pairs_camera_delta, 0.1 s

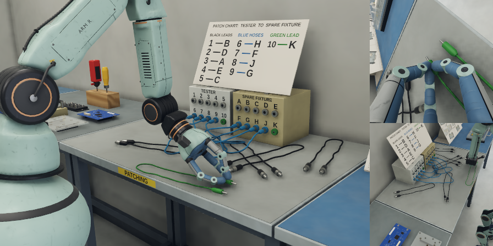R 99 135 986, 66 69 -30, -45 68 57, 3, tips 0 -8 146, 10 4 143, -10 2 143. Base. Camera 415, -4 -96 -26

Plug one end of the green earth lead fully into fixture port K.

position x=-4 y=-25 z=-6 rotation rx=-0.2 ry=+0.0 rz=+0.0 grip=-3 thumb thumb_x=+0 thumb_y=+4 thumb_z=-2 index index_x=-13 index_y=-4 index_z=-7 middle middle_x=+12 middle_y=-2 middle_z=-6 | base forward=+0 left=+0 turn_left=+0.0
